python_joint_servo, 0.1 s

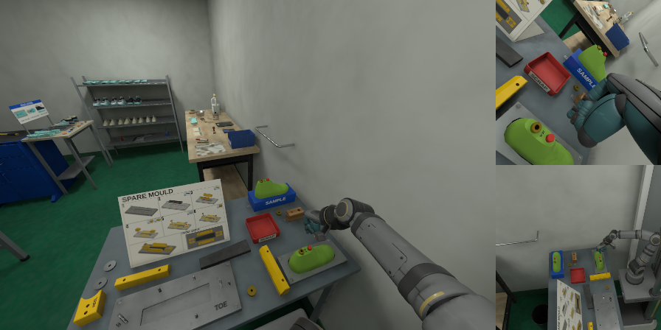R joints 161 39 124 130 -13 43 -31, 315 -190 229, 0 0 -100, 100 1 0, 0, tips 18 37 67, 15 40 104, 5 36 63. Torso joints 575. Base. Camera 24 129 721, 82 -27 -51, -32 -95 0
arm.servo_j([2.805, 0.677, 2.170, 2.274, -0.236, 0.754, -0.549])
arm.gripper.move(0.000)
arm.move_thumb(0.018, 0.037, 0.067)
arm.move_index(0.015, 0.040, 0.104)
arm.move_middle(0.005, 0.036, 0.063)
torso.move(0.575)
base.move(0.000, 0.000, 0.000)

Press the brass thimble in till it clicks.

arm.servo_j([2.822, 0.669, 2.193, 2.256, -0.212, 0.778, -0.557])
arm.move_index(0.014, 0.040, 0.105)
